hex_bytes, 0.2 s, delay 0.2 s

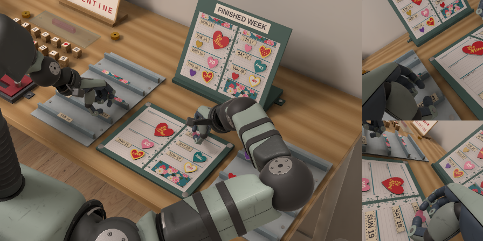R 31 986 952, -37 93 -3, -7 0 100, 7, tips 14 24 90, 15 51 92, 5 37 57, -8 35 51. L -191 981 1034, 31 93 -21, -58 1 -82, 9, tips 14 -24 90, 15 -55 92, 6 -36 62, -8 -34 55. Base. Camera 1011, 0 70 71, 100 0 0

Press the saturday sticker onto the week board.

7FE7FD80F800800800F1B8008008008008008008008008008008008007FD7FF7FB800800800E47800800800800800800800800800800800800800800800
